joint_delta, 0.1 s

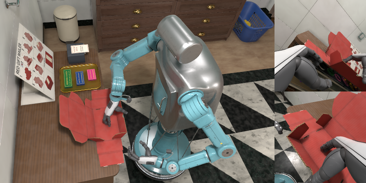R joints 58 15 -68 111 44 -92 67, 381 39 40, -39 11 -91, 88 32 -34, 96, tips 15 -12 123, 21 106 124, 4 106 125. L joints -35 20 7 111 138 -37 -37, 309 206 5, 33 -94 -8, -94 -33 0, 56, tips 15 -11 124, 21 -83 126, 4 -82 125. Torso joints 261. Base. Camera 534 763 1234, -20 -59 -78, -97 22 8

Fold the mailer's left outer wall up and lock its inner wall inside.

R496497500476516505488500t500500500i500500500m498517496 L502502499501500503503499t499499500i500500500m499500500 B500500500
